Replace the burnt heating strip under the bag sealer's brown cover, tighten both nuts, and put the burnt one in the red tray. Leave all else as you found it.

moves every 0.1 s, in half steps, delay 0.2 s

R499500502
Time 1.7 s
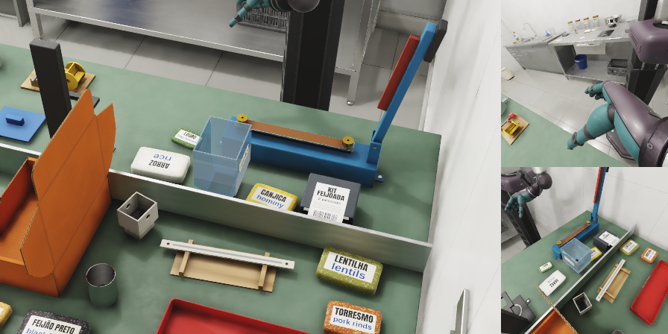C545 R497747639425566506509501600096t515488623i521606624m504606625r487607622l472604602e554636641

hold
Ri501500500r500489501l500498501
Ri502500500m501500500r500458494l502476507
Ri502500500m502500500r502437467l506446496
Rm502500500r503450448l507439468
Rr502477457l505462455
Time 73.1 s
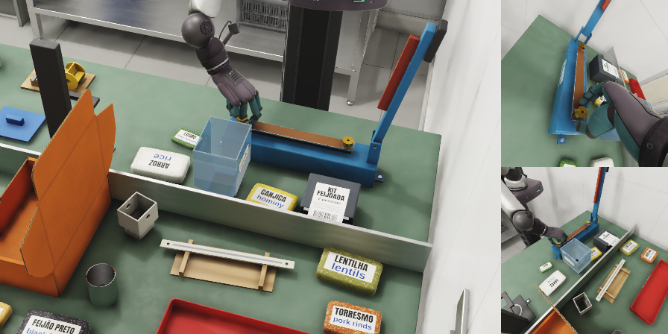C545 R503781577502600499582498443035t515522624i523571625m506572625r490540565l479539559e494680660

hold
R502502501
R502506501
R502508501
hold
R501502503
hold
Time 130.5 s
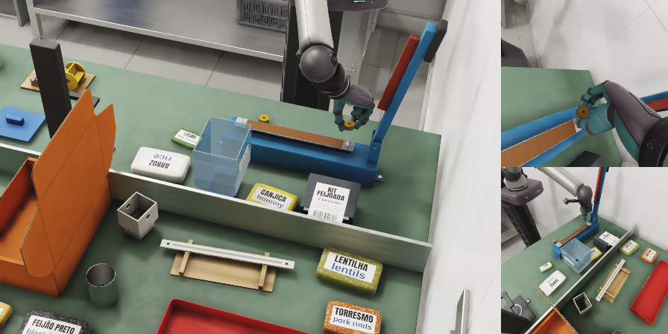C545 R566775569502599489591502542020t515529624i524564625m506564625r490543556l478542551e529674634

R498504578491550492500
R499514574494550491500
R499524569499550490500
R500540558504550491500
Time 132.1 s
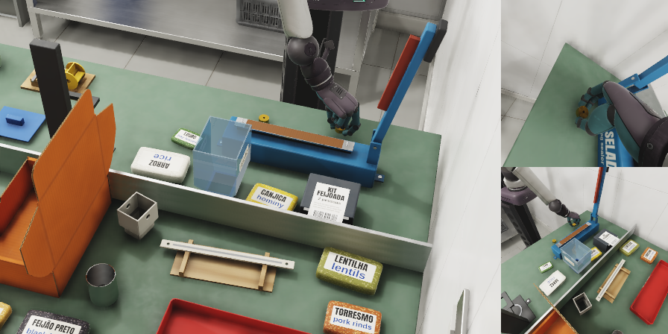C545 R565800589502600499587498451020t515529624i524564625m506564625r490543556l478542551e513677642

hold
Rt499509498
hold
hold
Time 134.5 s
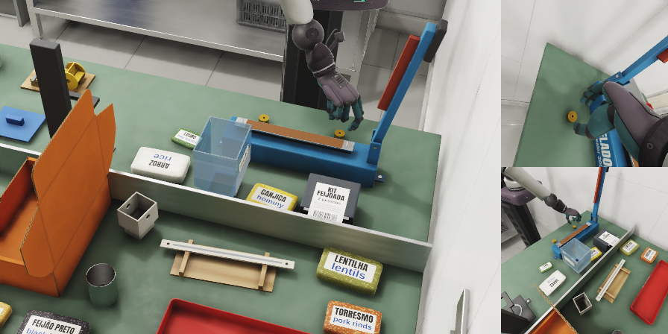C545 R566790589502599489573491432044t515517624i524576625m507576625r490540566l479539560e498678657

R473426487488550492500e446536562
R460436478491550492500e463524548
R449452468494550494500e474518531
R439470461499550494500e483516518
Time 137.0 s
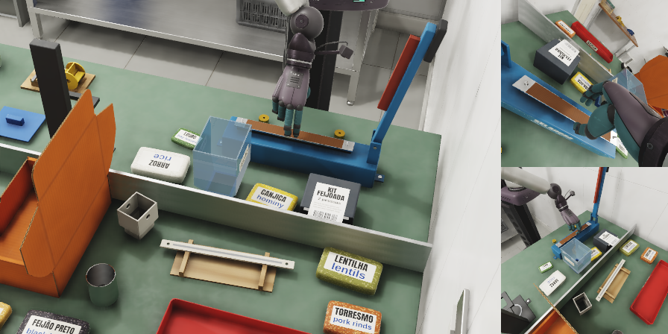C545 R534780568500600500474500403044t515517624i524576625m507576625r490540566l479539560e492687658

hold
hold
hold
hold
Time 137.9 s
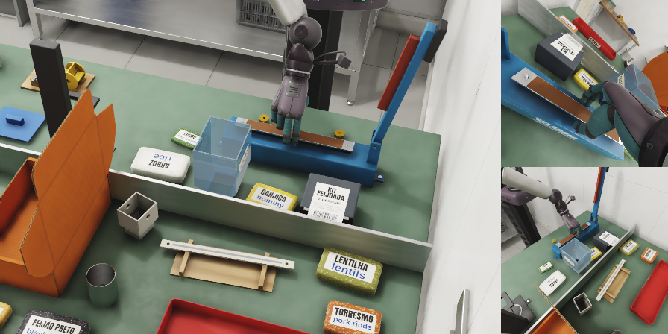C545 R534785568500600500474500403036t515521625i524572625m507573625r490540566l479539560e491689656

Rt500504500i500495500m500495500
Rt500505500i500493500m500494500
Rt500503499i499497499m500498499
Rt500509498i499496499m499497499r500500498l500501499
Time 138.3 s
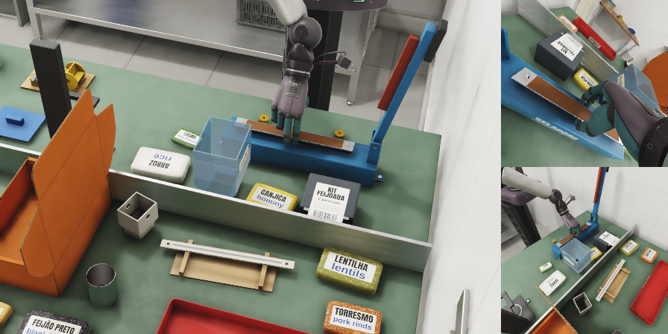C545 R534785568500600500474500403029t515524625i524569626m507569626r490540566l479539560e491689656

Rt501515496i499494498m499495497r500500497l501500497
Rt501516496i499493498m500493497
Ri499492498r500500497l501500497
Rm500493498r500500497
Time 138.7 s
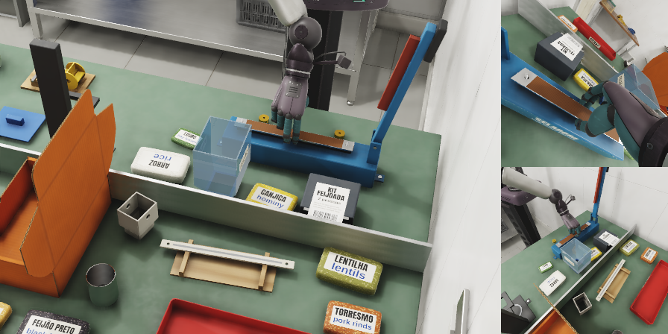C545 R534785568500600500474500403027t515525624i524568626m506568625r490540564l479539557e491689656

Rl500500498
Rr500500497l500500498
hold
Rr500501497l500501498
R502498501
R502494501500502500500
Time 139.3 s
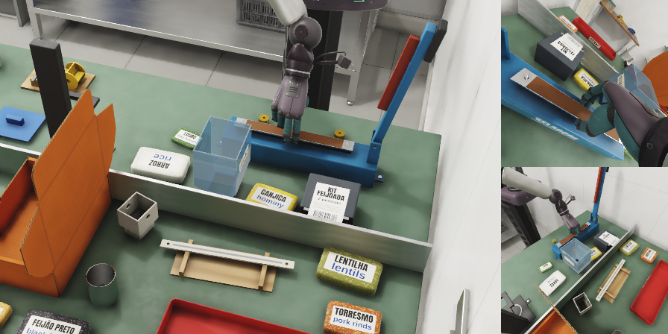C545 R534785568500600500474500403027t515525624i524568626m506568625r490540558l479540553e491689656

R503488502r500501498l500501498
R502482501
R502480501
R501484503r499502499l500501500
Re499500502
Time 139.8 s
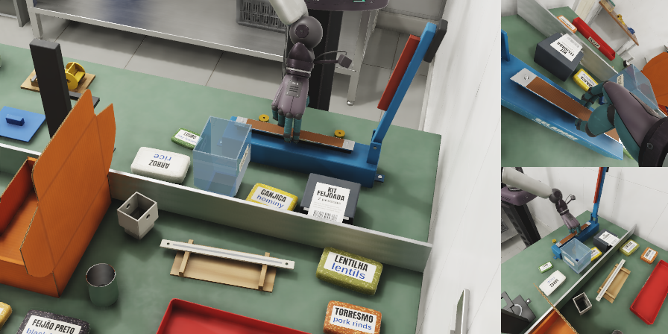C545 R534784568500600500473500404027t515525624i524568626m506568625r490541556l478541551e492688656

hold
hold
hold
R502494501
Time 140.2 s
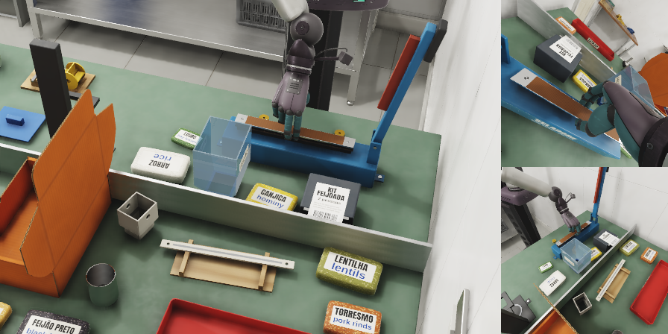C545 R534783568500600500473500404027t515525624i524568626m506568625r490543556l478542551e492688657

R502488501
R502482501
R501480503
R501484503
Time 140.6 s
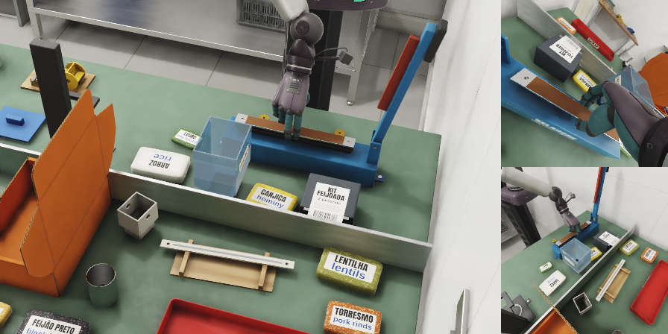C545 R534782568500600500473500404027t515525624i524568626m506568625r490543556l478542551e492687657

hold
hold
hold
hold
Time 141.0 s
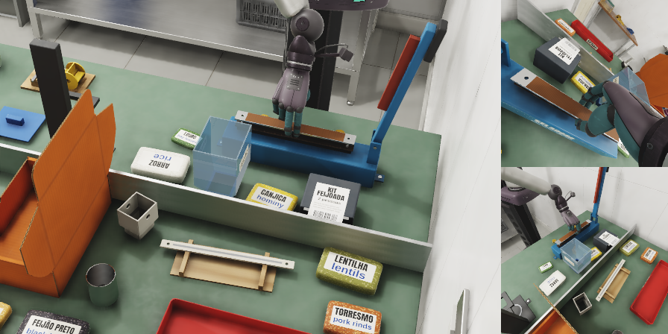C545 R534780568500600500473500404027t515525624i524568626m506568625r490543556l478542551e492686658

R504498522493500503500
R511498548484500506500e484500528
R521500587473500508500e470508548
R530502617467500509500e454522561
R538514634472498505500
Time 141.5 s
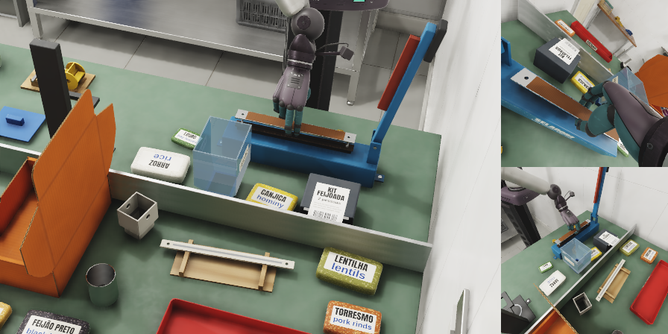C545 R535780571498600496473496404027t515525624i524568626m506568625r490543556l478542551e490685661

R538532634484498502500
R530564599507498497500e477542509
R518594563524498492500e489546481
R510600528530498491500e497544464
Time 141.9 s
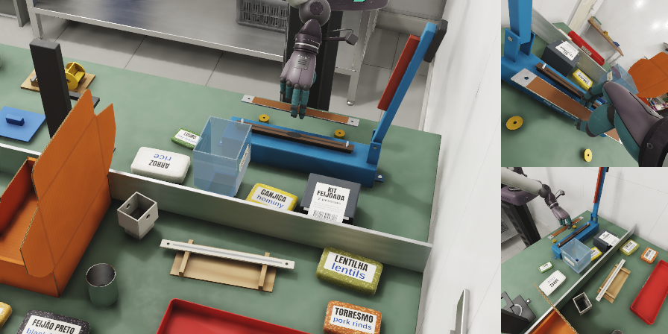C545 R540782590495598483474482405027t515525624i524568626m506568625r490543556l478542551e485690668

R504588512529498493500e504536462
R499566504519500496500t502516496
R501548503
R501528503
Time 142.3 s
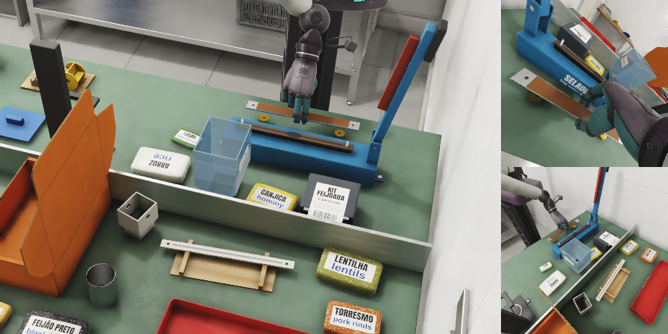C545 R541797595499600497475497403027t515525624i524568626m506568625r490543556l478542551e484697663

hold
R502504501
hold
hold
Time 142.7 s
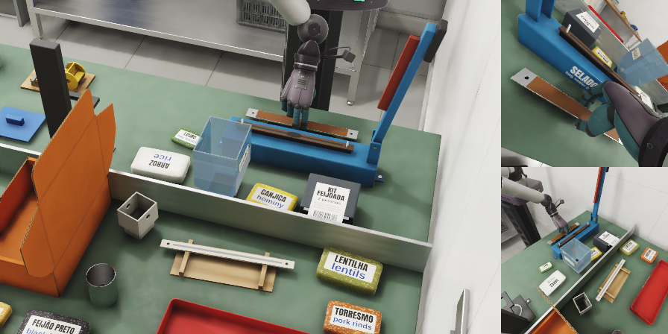C545 R541802596500600500474500403027t515525624i524568626m506568625r490543556l478542551e484699661

Rt501512497i499494498m500495498
Rt500504499i500498499m500498499
Rt500499500i500501500m500501500
Rt500497500i500503500m500503500
Rt500495500i500505500m500505500
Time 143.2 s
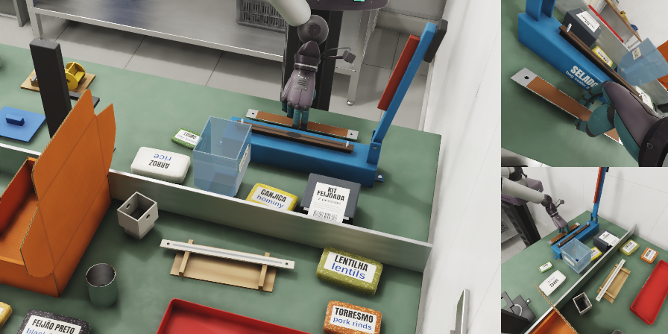C545 R541802595500600500474500403029t515525624i524568625m507568625r490543556l478542551e484699661

Rt500493500i500507500m500507500r500498504l501498503
Rt500495500m500505500r500499503l500499503
Rt500498500r500498507l501498505
R501496503r500500504l500499503
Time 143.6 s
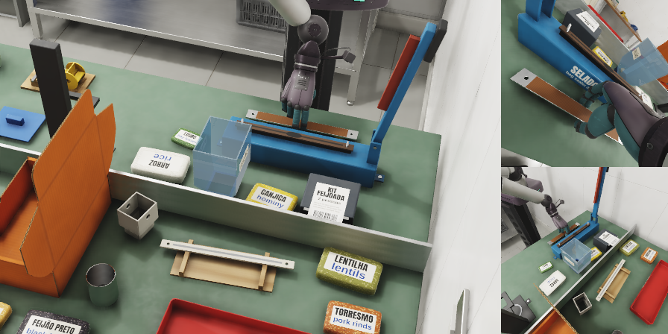C545 R541802595500600500474500403041t515519624i524574625m507575625r490542558l478541553e484699661

R501482503497500501500r500500504
R501462503493500500500r500500502l500500502
R501438506482500502500r500500502e494472534
R501416506473500504500r500500502e486472549
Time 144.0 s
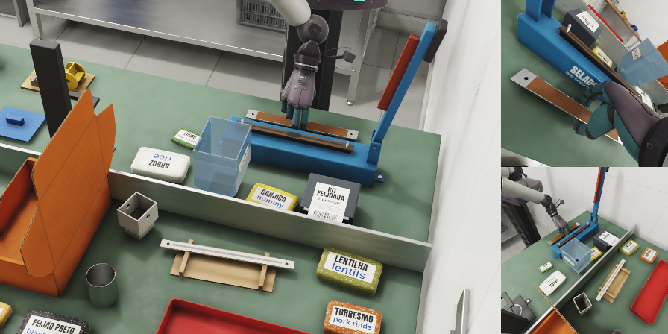C545 R541801595500600500474499403043t515518624i524576625m507576625r490541563l478540556e484698662

R501396503465500505500l501500501
R498382492464500507500r500499501l501500501
R490388464472500505500e506446541
R483406433l500500501e519444518
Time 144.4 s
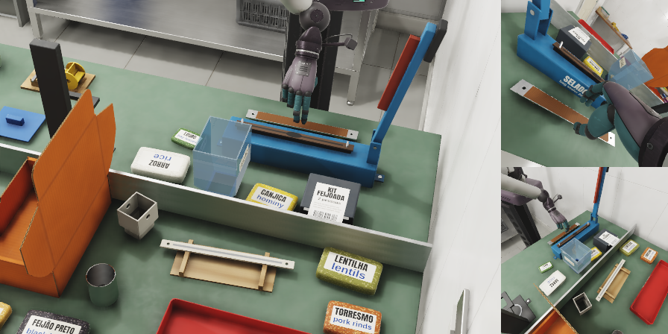C545 R541788595498599486474486404043t515518624i524576625m507576625r490541565l478539558e483692669

R473438400502502501500e532448485
R469466381517502497500e546452456
R471488379529500496500e552462436
R475502390534500492500e550476430
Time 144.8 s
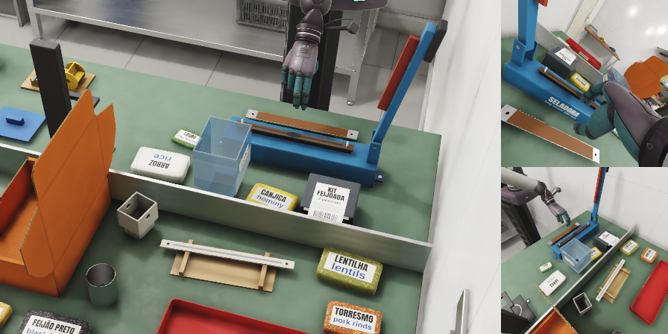C545 R538775585496598479474479406043t515518624i524576625m507576625r490540566l478539559e487684669

R484516420531500494500
R492526451523500494500
R497524479
hold
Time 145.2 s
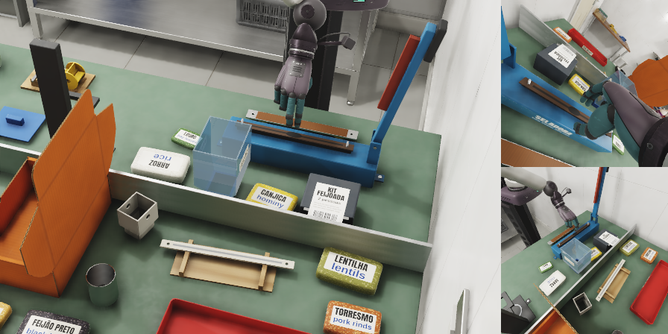C545 R535776570499600496474496404043t515518624i524576625m507576625r490540566l478539559e493682660

hold
R499502502
hold
hold
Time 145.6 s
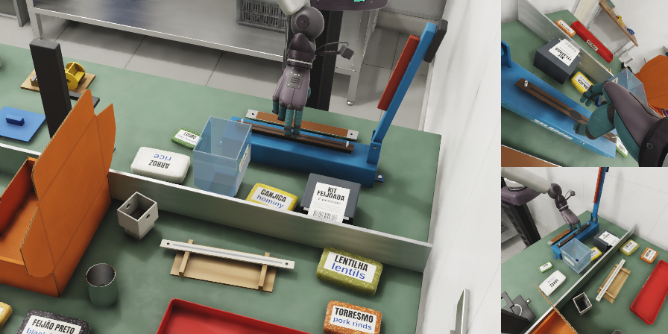C545 R534779568500600500474500403043t515518624i524576625m507576625r490540566l478539559e494683658

R499516502t500505500i500495500m500495500
R501530503
R502542501i500495500
R502542501t500504499m500498499
R501532503t500499500i500499500m500499500
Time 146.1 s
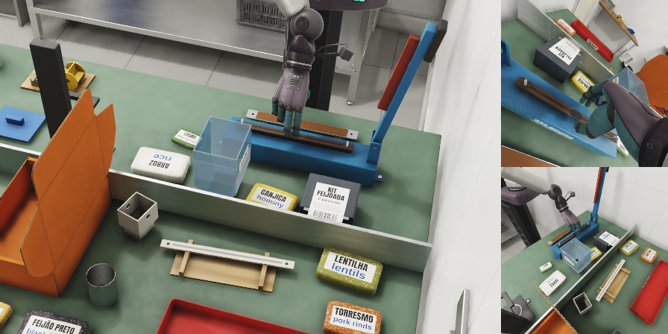C545 R534781568500600500474500403035t515522624i524572625m507572625r490540566l478539559e493685656

R501518503t500505499i500497499m500497499l501500499
Rt500499500i500499500m500501500l501500500
Ri500501500m500501500
Rt500498501m500501501
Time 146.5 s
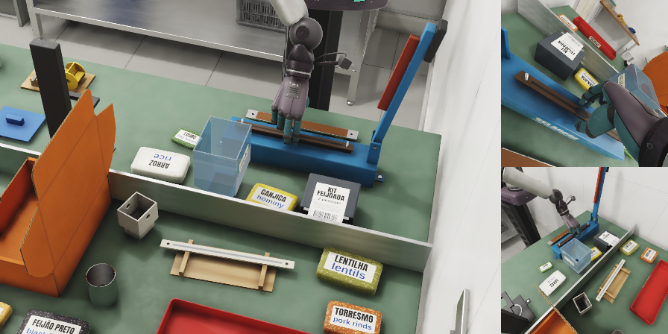C545 R534786568500600500474500404029t515525624i524569625m507569625r490540566l479539559e493687655

Ri500501500
Rt500504500i500496500m500495500
Rt500506500m500495500
Ri500496500m500495500
Rt500504500i500495500m500495500
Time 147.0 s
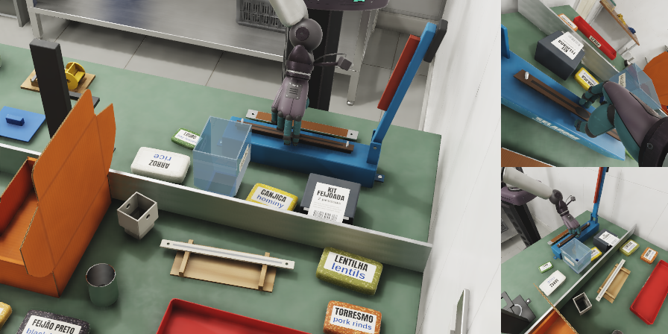C545 R534786568500600500474500403028t515525624i524568625m507568625r490540566l479539559e493687655

Rt500504500m500495500
Rt500504500i500495500m500495500
Rt500499500i500495500m500499500
Rt500501499i500499500m500499499
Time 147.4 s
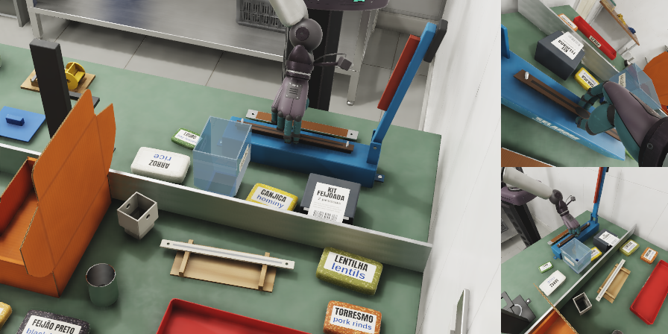C545 R534786568500600500474500403018t515530625i524563625m507563626r490540566l479539559e493687655

Rt501508498i499498499m499496498
Rt501514496i499496498m499494497r500500497l500500498
Rt501516496i499494498m499492498
Rm500492497r500500497l501500497
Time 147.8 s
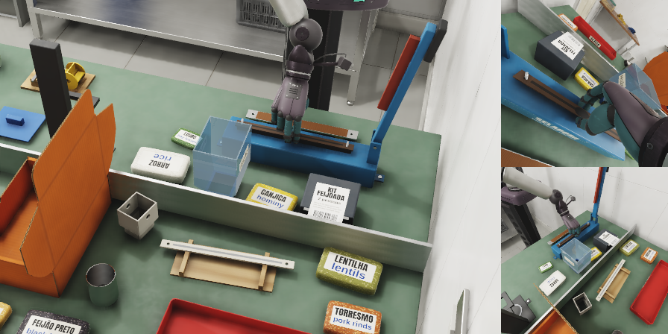C545 R534786568500600500474500403017t515530624i524562625m506562625r490540566l479539559e493687655

Rr500500497
Ri499493498l501501498
Rr500500497l500500498
hold
Ri499494498r500501497l500500498
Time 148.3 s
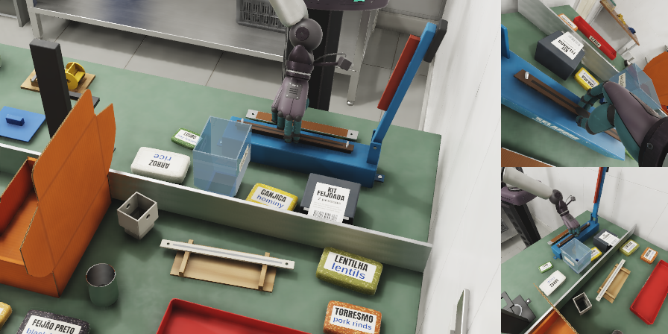C545 R534786568500600500474500403015t515531624i524561625m507561625r490540560l479540555e493687655

hold
R500494500r500501498l500501498
R500488500e498500503
R501480498r500501498l500501498
R502478501
R502482501
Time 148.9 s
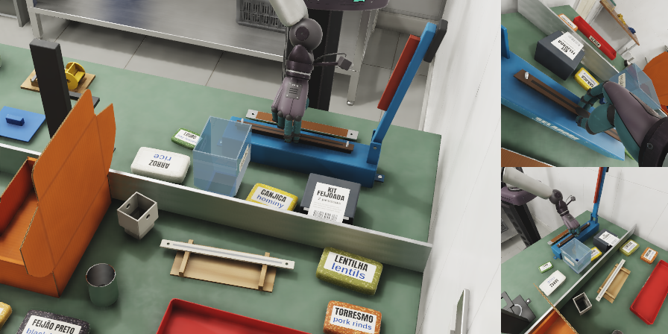C545 R534786568500600500474500403015t515531624i524561625m507561625r490541558l478541552e493687655

Rr499502499l500501500
hold
hold
R501496503
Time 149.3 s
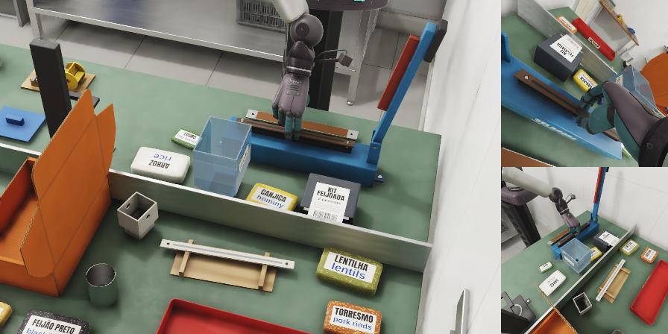C545 R534783568500600500474500403015t515531624i524561625m507561625r490543556l478542551e493686656

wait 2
R501492503
R501486503
R501480503
R501476503
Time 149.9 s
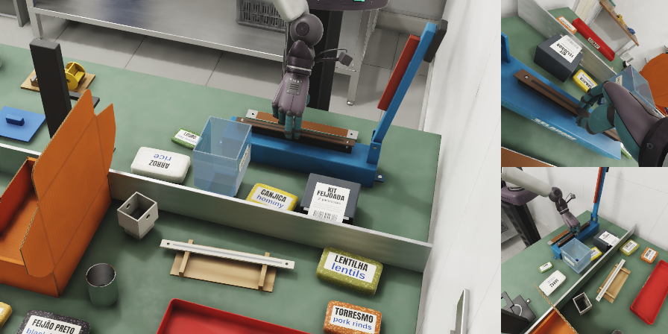C545 R534783568500600500474500403015t515531624i524561625m507561625r489543556l478542551e493685656

R501480503
hold
hold
hold
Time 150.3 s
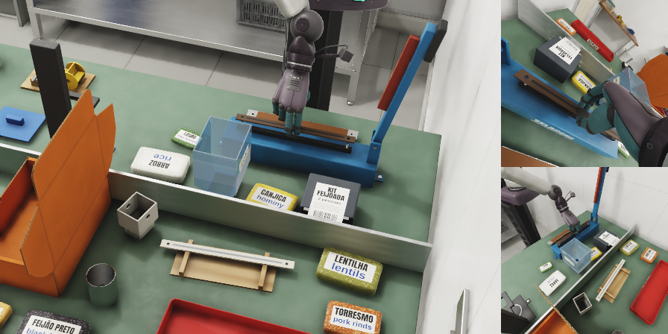C545 R534780568500600500474500404015t515531624i524561625m507561625r489543556l478542551e494683657

hold
R501474503494500501500
R502448501489500502500e503474524
R500410493482500505500e507458536
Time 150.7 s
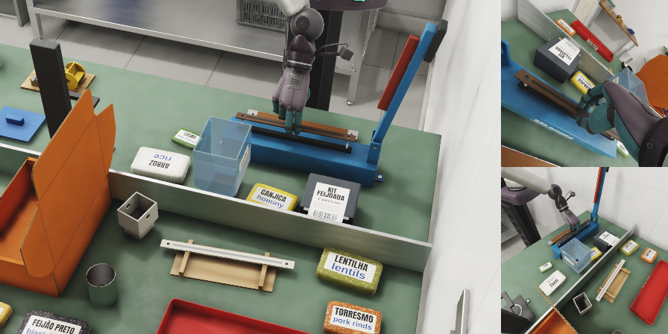C545 R534779568500600500474500404015t515531624i524561625m507561625r489543556l478542551e494683658

R499388480477500506500e513450538
R496384452473500508500e516460523
R495396422471500507500e518478498
R491424395470500509500e514508468
